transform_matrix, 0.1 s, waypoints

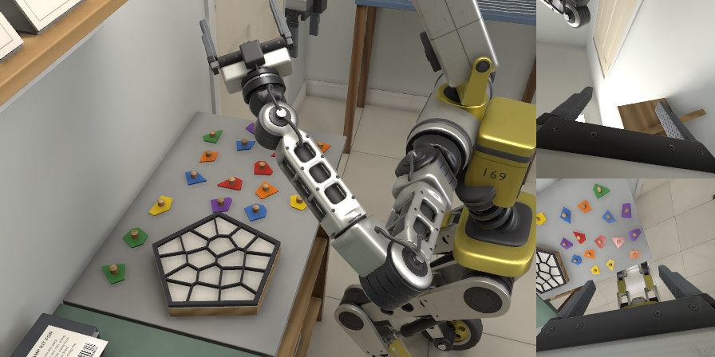R 403 -2 314, 0 0 -100, 0 -100 0, 110. L 395 305 495, 62 -61 49, 77 59 -24, 110. Base. Camera -47 1096 901, 34 -69 -64, -90 -44 0
right matrix: 1.000 0.000 0.000 0.403 0.000 -1.000 0.001 -0.002 0.000 -0.001 -1.000 0.314; gripper: 0.110
left matrix: 0.137 0.772 0.621 0.395 -0.528 0.587 -0.614 0.305 -0.838 -0.243 0.488 0.495; gripper: 0.110
base: 0.000 0.000 0.000

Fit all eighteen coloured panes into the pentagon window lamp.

right matrix: 1.000 0.000 0.000 0.403 0.000 -1.000 0.001 -0.003 0.000 -0.001 -1.000 0.314
left matrix: -0.184 0.662 0.727 0.431 -0.842 0.275 -0.464 0.317 -0.507 -0.697 0.507 0.483
base: -0.001 0.000 0.000
